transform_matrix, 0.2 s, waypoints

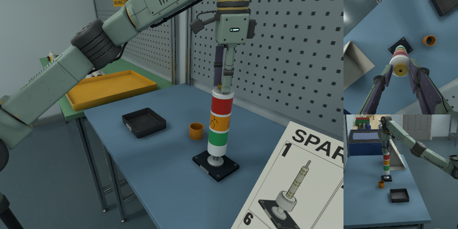R 797 -75 265, 1 0 -100, 37 93 0, 35. Base. Camera 536 -465 429, 27 83 -49, 95 -32 -2
matrix: -0.930 0.369 0.006 0.797 0.369 0.930 -0.001 -0.075 -0.006 0.002 -1.000 0.265; gripper: 0.035
base: 0.000 0.000 0.000

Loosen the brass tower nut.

matrix: -0.936 0.352 -0.002 0.797 0.352 0.936 -0.001 -0.075 0.001 -0.002 -1.000 0.264
